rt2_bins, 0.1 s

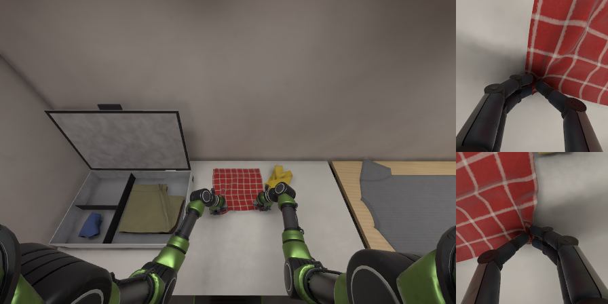R 460 -191 18, 0 0 -100, -17 -99 0, 3, tips 0 -14 146, 12 6 147, -12 6 147. L 440 56 17, 0 0 -100, 25 -97 0, 3, tips 0 14 145, 12 -7 147, -12 -6 147. Base. Head 0 52. Camera 107 0 979, 62 0 -79, 0 -100 0

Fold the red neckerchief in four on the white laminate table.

0 128 129 127 128 128 128 255 128 128 128 128 126 128 128 127 128 128 128 128 128 128 128 254 128 128 128 128 129 128 128 129 128 128 128 128 128 128
